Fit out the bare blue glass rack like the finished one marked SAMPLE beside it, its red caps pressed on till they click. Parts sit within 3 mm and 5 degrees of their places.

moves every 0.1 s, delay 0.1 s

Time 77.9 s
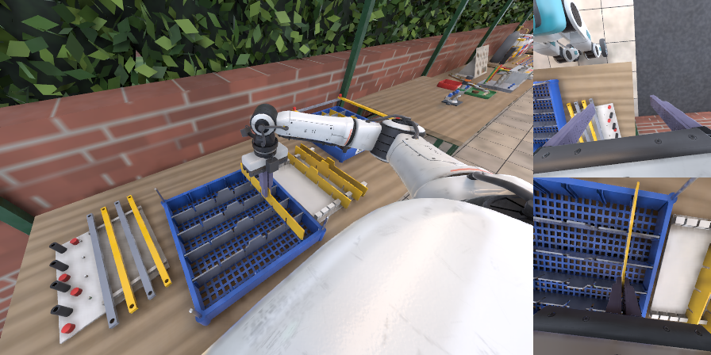C544 R498617350502600497583500555003e570554335 L382567227500600500422500438128e383525156 E462544

R500507500503500502500
R501507500
R501507500
R501512499
R500518499501500500500
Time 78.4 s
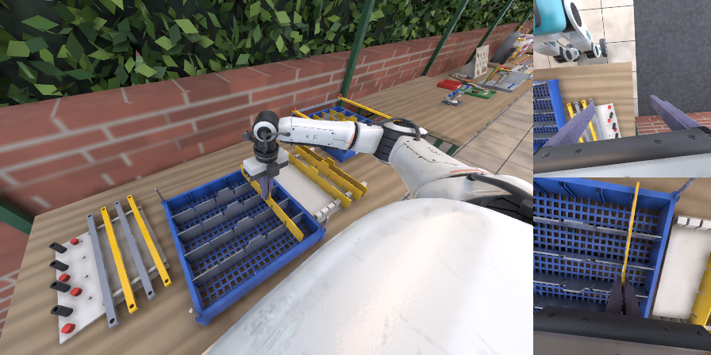C544 R498621350500600500583500555003e571555334 L382567227500600500422500438128e383525156 E462544

R500519500
R500516500
R500511499
R500506500
hold
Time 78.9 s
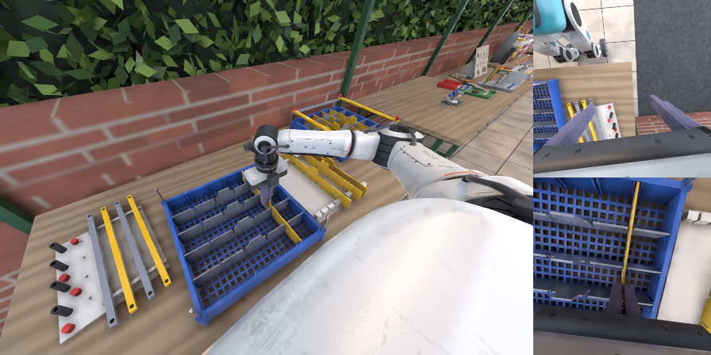C544 R498629349500600501583500555003e571558333 L382567227500600500422500438128e383525156 E462544

hold
R500501500
hold
R500501500500500500519
hold
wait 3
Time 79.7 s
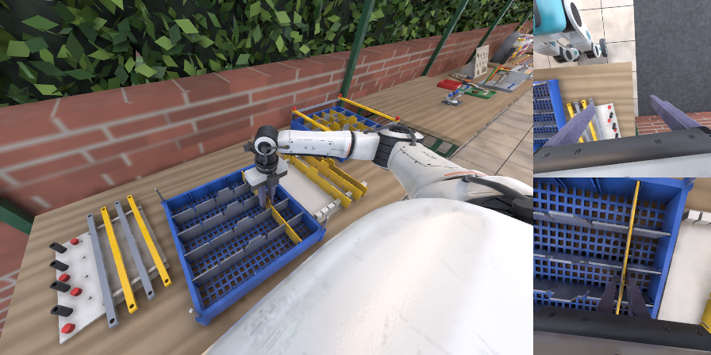C544 R498629350500600501583499555022e571558333 L382567227500600500422500438128e383525156 E462544

hold
R500496500
R500488500
R501476501
R501463501
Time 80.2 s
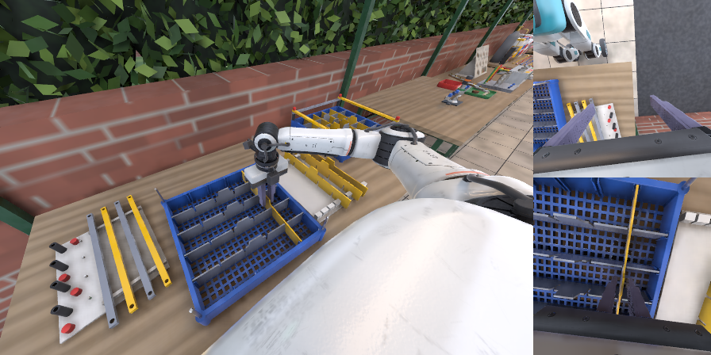C544 R498626349500600501583500555022e571557333 L382567227500600500422500438128e383525156 E462544

R510458507
R524462518
R537475528
R544491534499499500500
R547500537
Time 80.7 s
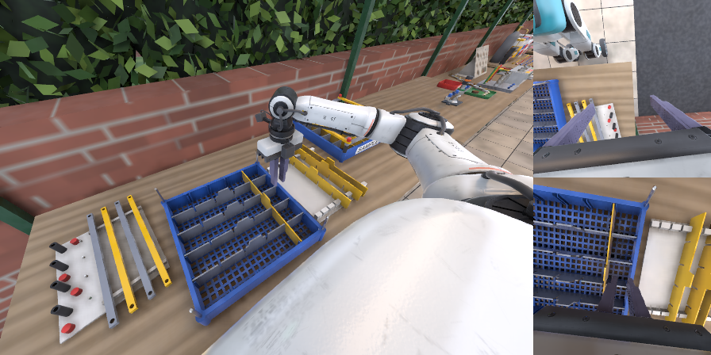C544 R510608359500600501583500556022e579549333 L382567227500600500422500438128e383525156 E462544

R549503537
R549503537
R548503537500499499500
R545507534
R539514529
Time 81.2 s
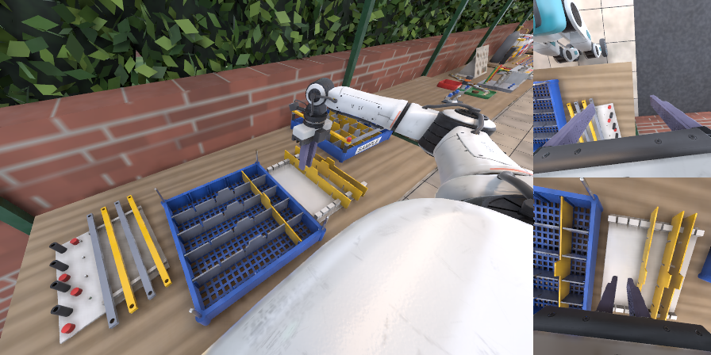C544 R537610379500600499582501557022e590545327 L382567227500600500422500438128e383525156 E462544

R527518521
R514519510
R504514503
R501506501
hold
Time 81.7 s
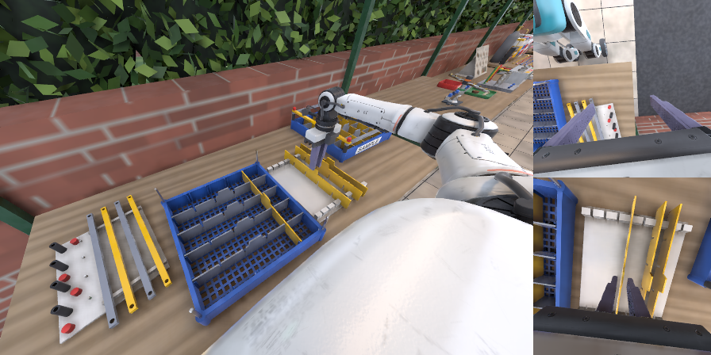C544 R547618386500600499582500557022e591546326 L382567227500600500422500438128e383525156 E462544

hold
R500506500
R500512500e501498499
R500518500
R500520501
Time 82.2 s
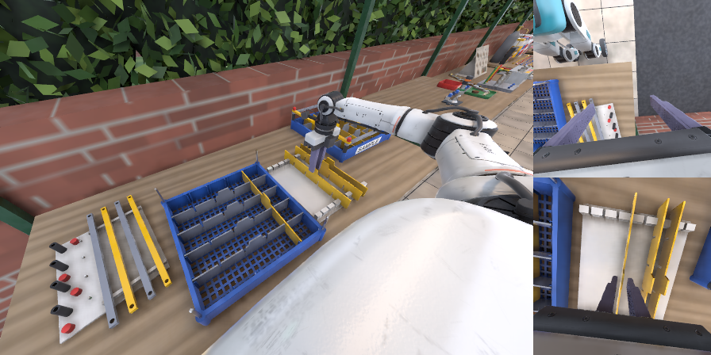C544 R547621386500600500582500557022e591546326 L382567227500600500422500438128e383525156 E462544

R500520500
R500515500501500501500
R500508500
hold
hold
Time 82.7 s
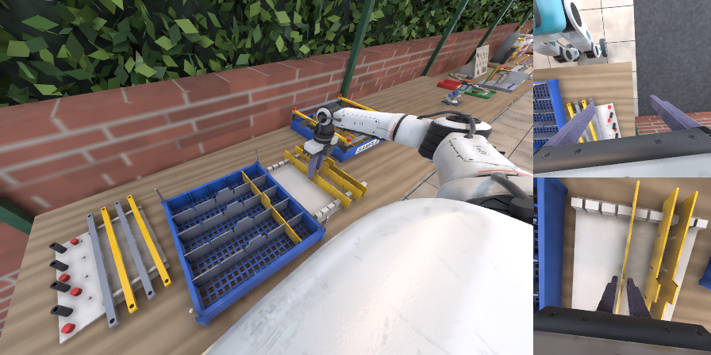C544 R547629387500600500582500557022e591548326 L382567227500600500422500438128e383525156 E462544

R500500500500500500478
hold
hold
hold
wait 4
R500490500
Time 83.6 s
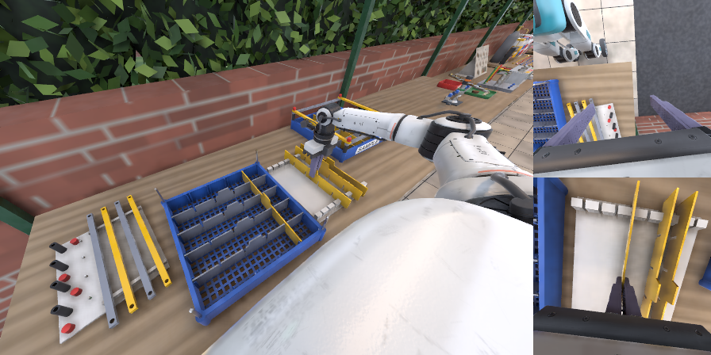C544 R547629387500600500582500557003e591548326 L382567227500600500422500438128e383525156 E462544

R500478500
R500461501
R499448500
R497439497
R491439492
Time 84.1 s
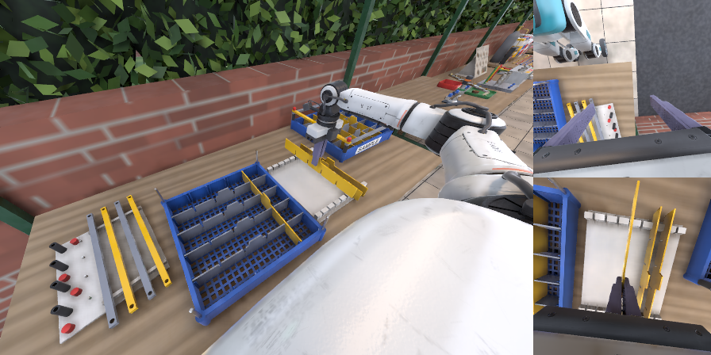C544 R547610386499600501582500557003e592544326 L382567227500600500422500438128e383525156 E462544

R475452481499501499500
R458469470
R449484463
R446493460498500500500
R445497459
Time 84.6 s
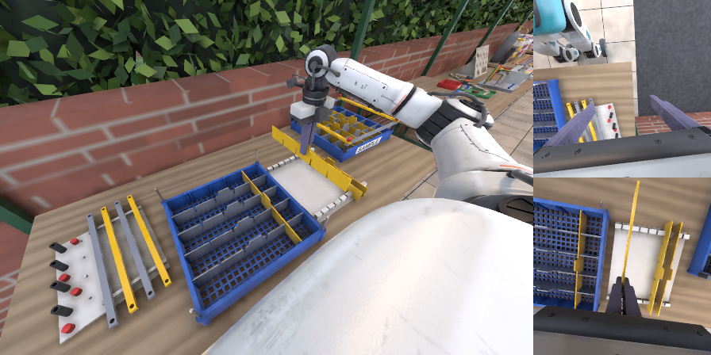C544 R528590372501600501583499556003e588542329 L382567227500600500422500438128e383525156 E462544

R445500459e472504513
R445503459499500500500e468504513
R446506459e464500513
R447510460498500500500e459500512
R449516463
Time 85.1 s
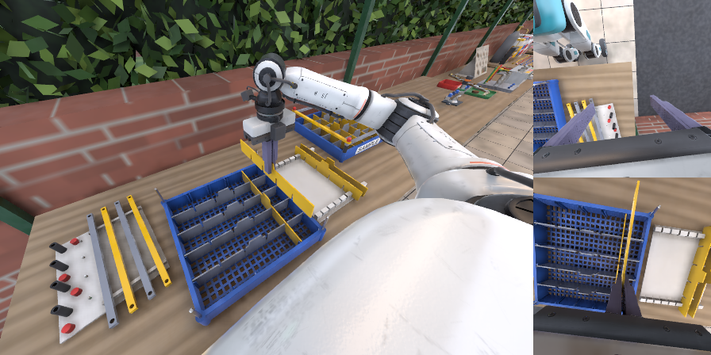C544 R498592350502600499583499556003e570543337 L382567227500600500422500438128e383525156 E462544

R461529471
R475539481
R488535491500501501500
R497526498
R500517500
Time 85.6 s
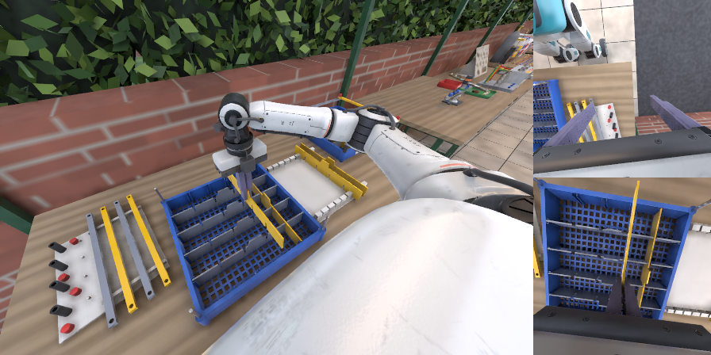C544 R482607338502600498583500555003e555550339 L382566227500600500422500438128e383525156 E462544

R501511500
R500506500
R500503500
R500501501
hold
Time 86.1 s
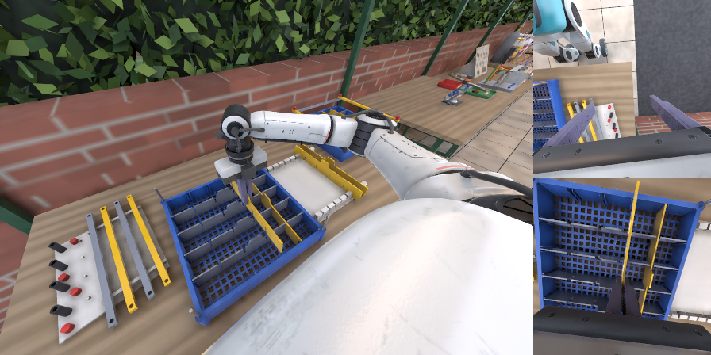C544 R482612339501600498583500555003e556552338 L382567227500600500422500438128e383525156 E462544

R500500500
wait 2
R501503500
R501506500499500499500
R501508500
R500508500
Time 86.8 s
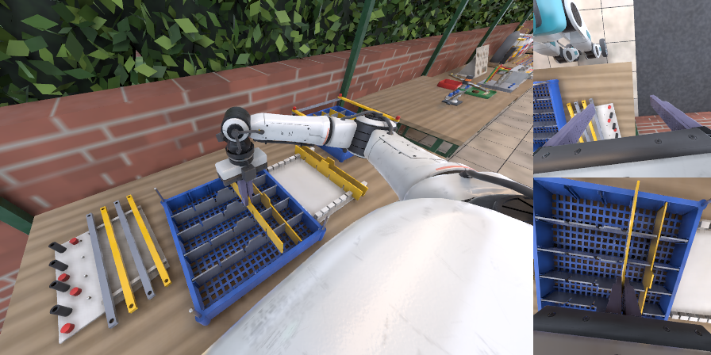C544 R482614339502600497583500555003e556553338 L382566227500600500422500438128e383525156 E462544

R499506502
R498504502
R499505501502500501500
R500507499503500502500
R501507500
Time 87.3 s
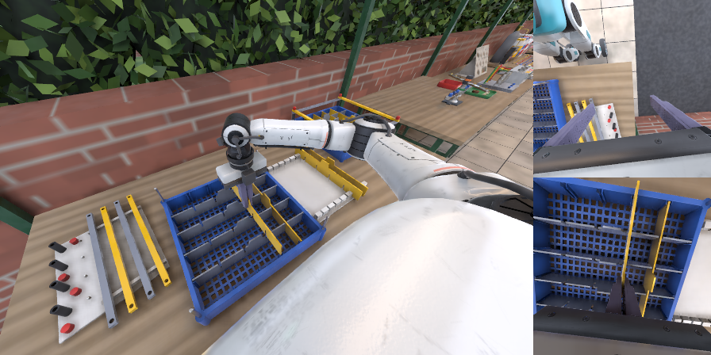C544 R482618339501600499583499555003e556554338 L382567227500600500422500438128e383525156 E462544

R501508500
R500512500
R500517499501500500500
R500518499
R500516500
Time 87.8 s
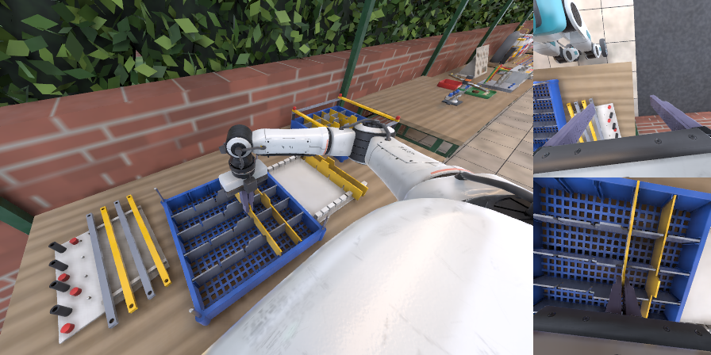C544 R482625339500600500583499555003e557556337 L382567227500600500422500438128e383525156 E462544

R500512500
R500506500
R500502500
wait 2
R500502500499500500519
hold
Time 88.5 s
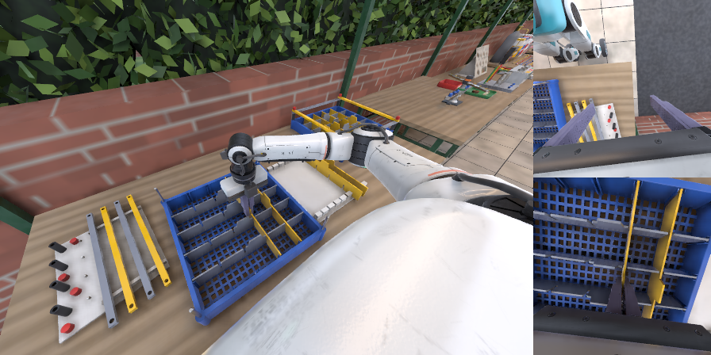C544 R482629339500600501583499555003e557558336 L382567227500600500422500438128e383525156 E462544

hold
hold
R500500499
hold
R500495500
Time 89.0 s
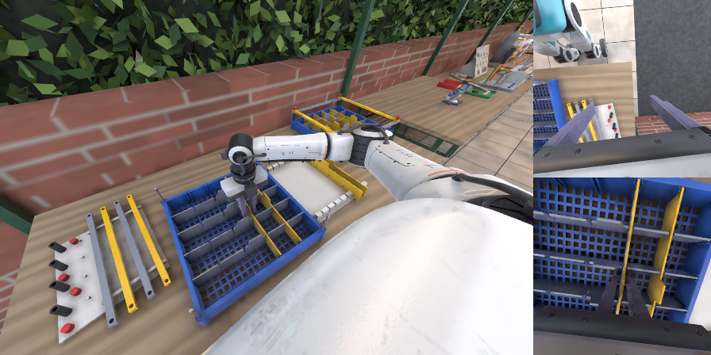C544 R482629339500600500583500555022e557559336 L382567227500600500422500438128e383525156 E462544

R500486500
R501473501
R503458503
R514456511
R531466522
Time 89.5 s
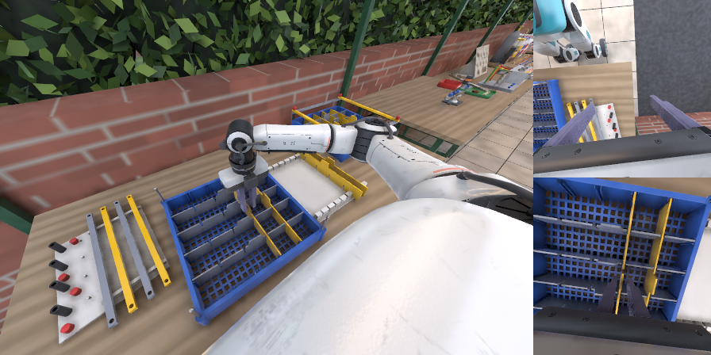C544 R483617339500600500583500555022e558554337 L382567227500600500422500438128e383525156 E462544

R544480532
R550493537
R552501538
R553502538500499500500
R553502538e532489486
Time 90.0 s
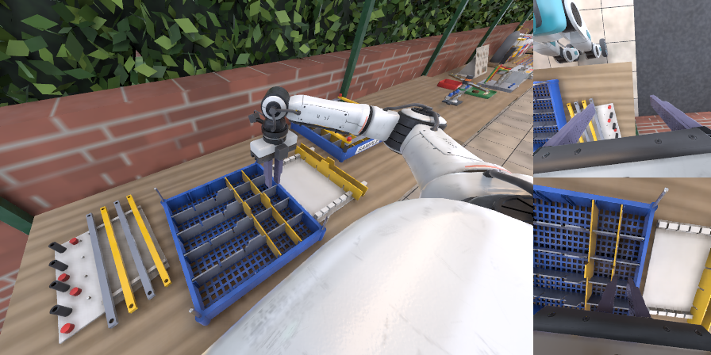C544 R506608356500600500583500555022e577547334 L382566227500600500422500438128e383525156 E462544

R552503538e525488488
R552503539
R552502539
R553502538
R552502538501499499500
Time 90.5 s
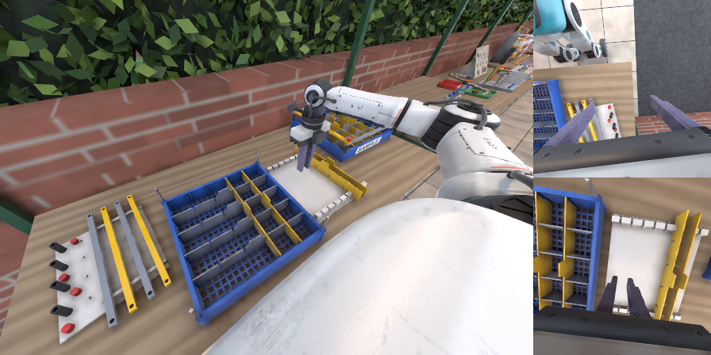C544 R535609377499600499583501556022e591543327 L382567227500600500422500438128e383525156 E462544

R549505537
R544511533
R532516524
R517519513
R506516505
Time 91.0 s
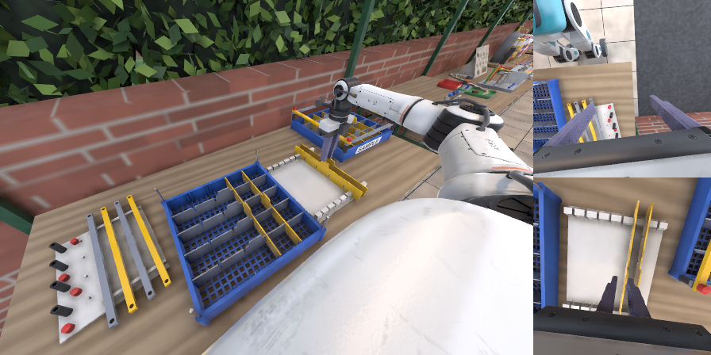C544 R560614395499600499582501557022e591543327 L381567227500600500422500438128e383525156 E462544

hold
hold
hold
hold
R498506500
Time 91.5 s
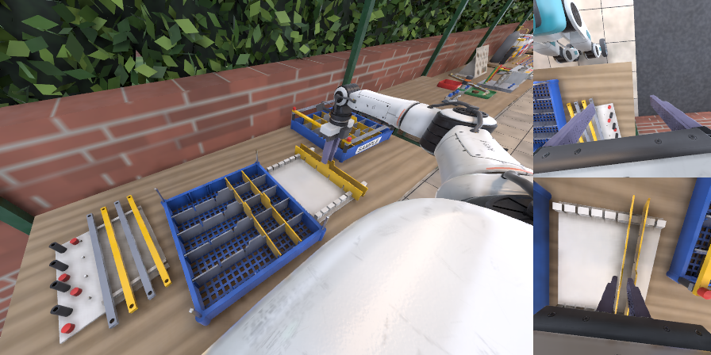C544 R562618396500600500582500557022e590544327 L382567227500600500422500438128e383525156 E462544

R496512500
R497518500
R499520500
R500519500
R500515500
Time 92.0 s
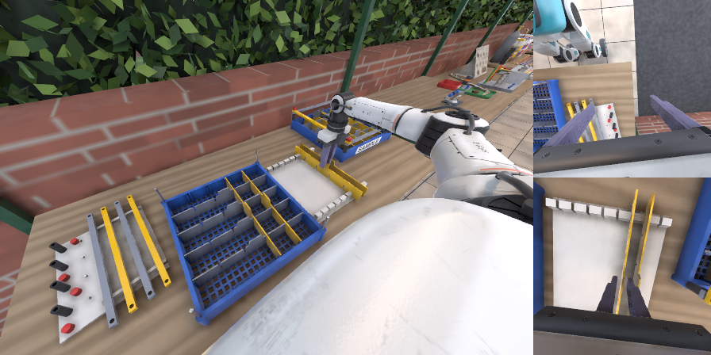C544 R561625396500600500582500557022e589547328 L382567227500600500422500438128e383525156 E462544

R500509500
hold
hold
R500499500500500500478
hold
hold
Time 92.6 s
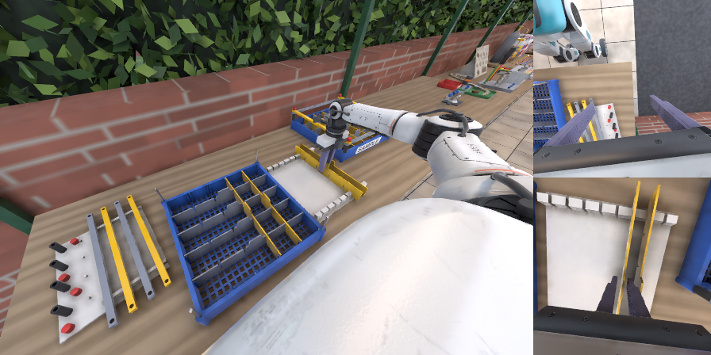C544 R561629396500600500582500557022e588548328 L382567227500600500422500438128e383525156 E462544

hold
hold
hold
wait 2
R500491500
R500478500
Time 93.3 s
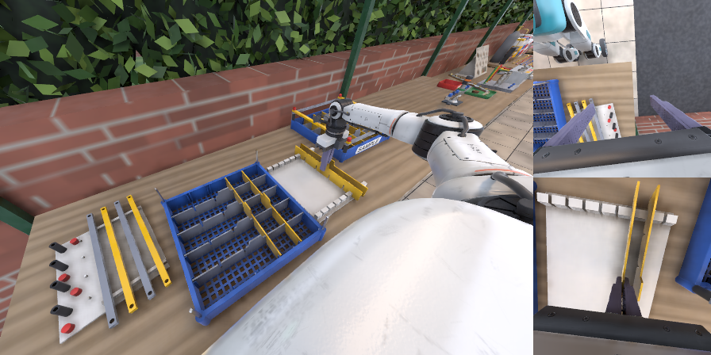C544 R561629396500600500582500557003e588548328 L382567227500600500422500438128e383525156 E462544

R500461500
R498448499
R493441495
R484442489
R469456477
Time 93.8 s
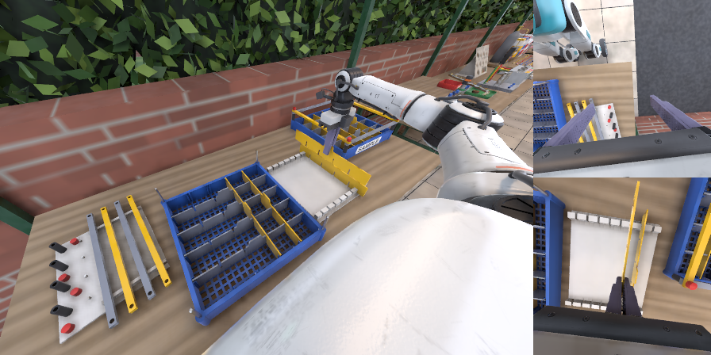C544 R558603395500600500582500557003e591542327 L381567227500600500422500438128e383525156 E462544

R455472467
R447483462e494495505
R445489461498500500500
R444493460
R444495459498500500500
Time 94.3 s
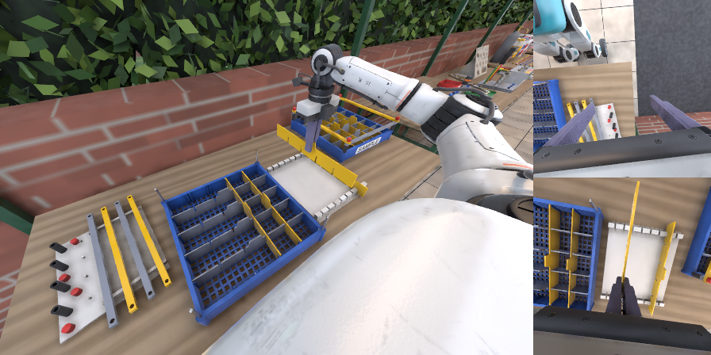C544 R533591377501600500583499556003e589539329 L382567227500600500422500438128e383525156 E462544

R444497459
R444500460
R445503460499501500500
R446505460498501500500e460503513
R446507460e460498511
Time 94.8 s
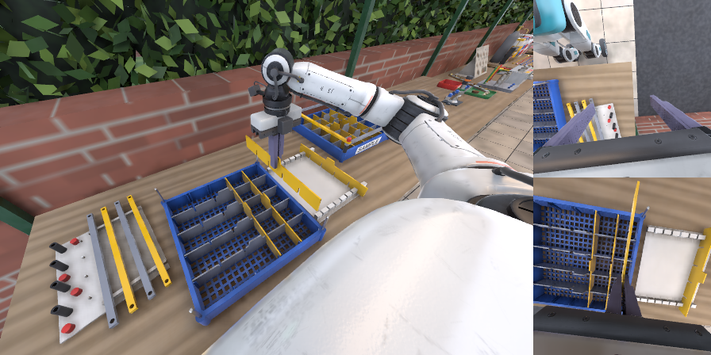C544 R502590354502600499583499556003e573542336 L382567227500600500422500438128e383525156 E462544

R446509460e455497509
R446513461499500500500
R449517463
R458527469
R469534477
